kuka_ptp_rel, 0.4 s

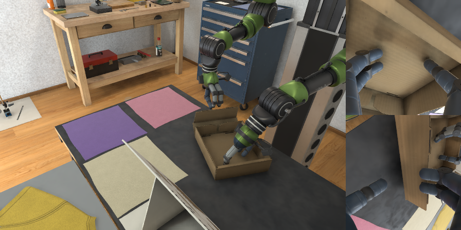R joints -14 -11 96 -1 -86 -58, 401 -70 81, 19 59 -79, 26 74 62, 44, tips 0 -31 129, 12 30 131, -12 30 131. L joints -7 -6 81 2 -34 -160, 468 135 22, 1 -25 -97, 99 15 -2, 64, tips 0 41 145, 12 -40 147, -12 -40 146. Torso joints 821. Base. Camera 962 540 617, -43 -70 -58, -86 51 1

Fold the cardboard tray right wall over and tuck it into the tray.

R: PTP_REL {A1 0.03, A2 0.31, A3 -1.96, A4 -0.01, A5 1.65, A6 0.01}
R: GRIP(44.1)
L: GRIP(65.9)
